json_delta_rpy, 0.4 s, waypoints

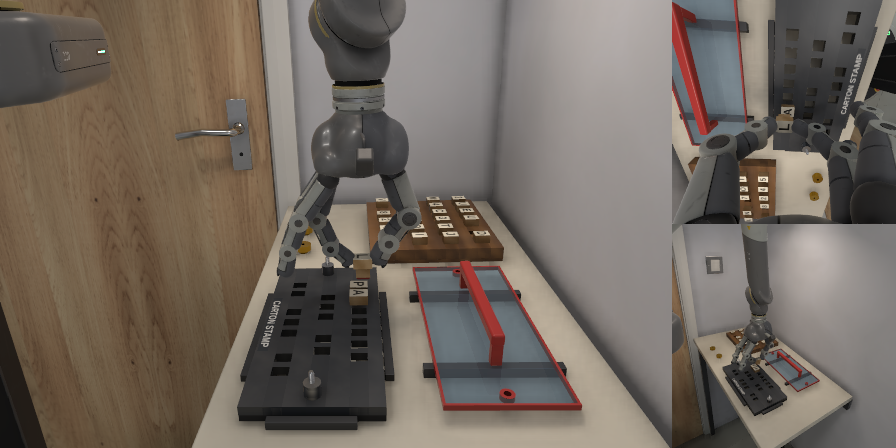R 462 -23 93, 0 0 -100, -98 20 0, 18, tips 0 -21 175, 30 94 176, 0 20 177, -30 98 175. Camera 347 -590 354, 13 92 -36, 99 -16 -4

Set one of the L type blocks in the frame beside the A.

{"arm": {"position": {"x": -11.6, "y": -21.9, "z": -27.7}, "rotation": {"roll": -0.2, "pitch": 0.2, "yaw": -0.1}, "grip": 0.02, "thumb": {"thumb_x": 0.0, "thumb_y": 13.2, "thumb_z": -5.5}, "index": {"index_x": 0.0, "index_y": -0.1, "index_z": 0.0}, "middle": {"middle_x": 0.0, "middle_y": -21.9, "middle_z": -9.5}, "ring": {"ring_x": 0.0, "ring_y": -0.4, "ring_z": 0.2}}}
